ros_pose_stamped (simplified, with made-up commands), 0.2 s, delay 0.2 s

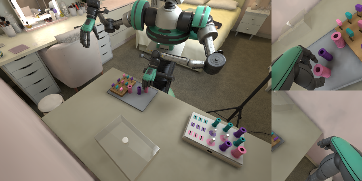R 382 -404 306, 0 0 -100, 100 0 0, 96, tips 15 -12 123, 21 106 124, 4 106 125, -13 107 122, -28 104 102. L 395 -8 67, -1 1 -100, -100 9 1, 27, tips 15 -18 124, 15 -76 125, 6 -43 74, -10 -40 66, -21 -39 60. Base. Camera 1023 209 719, -62 -30 -73, -42 91 -2
right_pose: {position: {x: 0.3822, y: -0.4043, z: 0.3065}, orientation: {x: -0.707, y: -0.707, z: 0.000, w: 0.000}}
right_gripper: {position: 0.0960}
right_thumb: {thumb_x: 0.0149, thumb_y: -0.0120, thumb_z: 0.1231}
right_index: {index_x: 0.0211, index_y: 0.1056, index_z: 0.1242}
right_middle: {middle_x: 0.0039, middle_y: 0.1063, middle_z: 0.1253}
right_ring: {ring_x: -0.0125, ring_y: 0.1067, ring_z: 0.1216}
right_little: {little_x: -0.0281, little_y: 0.1044, little_z: 0.1022}
left_pose: {position: {x: 0.3955, y: -0.0081, z: 0.0672}, orientation: {x: -0.673, y: 0.739, z: 0.007, w: 0.001}}
left_gripper: {position: 0.0271}
left_thumb: {thumb_x: 0.0149, thumb_y: -0.0175, thumb_z: 0.1241}
left_index: {index_x: 0.0153, index_y: -0.0761, index_z: 0.1254}
left_middle: {middle_x: 0.0059, middle_y: -0.0432, middle_z: 0.0737}
left_ring: {ring_x: -0.0095, ring_y: -0.0403, ring_z: 0.0658}
left_little: {little_x: -0.0209, little_y: -0.0387, little_z: 0.0596}
base: {forward: 0.0000, left: 0.0000, turn_left: 0.000}

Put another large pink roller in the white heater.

right_pose: {position: {x: 0.3823, y: -0.4044, z: 0.3064}, orientation: {x: -0.707, y: -0.707, z: 0.000, w: 0.000}}
left_pose: {position: {x: 0.3956, y: -0.0081, z: 0.0673}, orientation: {x: -0.674, y: 0.739, z: 0.007, w: 0.001}}
left_gripper: {position: 0.0161}
left_thumb: {thumb_x: 0.0150, thumb_y: -0.0247, thumb_z: 0.1241}
left_index: {index_x: 0.0155, index_y: -0.0674, index_z: 0.1254}
left_middle: {middle_x: 0.0059, middle_y: -0.0434, middle_z: 0.0736}
left_ring: {ring_x: -0.0096, ring_y: -0.0404, ring_z: 0.0658}
left_little: {little_x: -0.0207, little_y: -0.0386, little_z: 0.0597}
base: {forward: 0.0001, left: 0.0002, turn_left: 0.000}
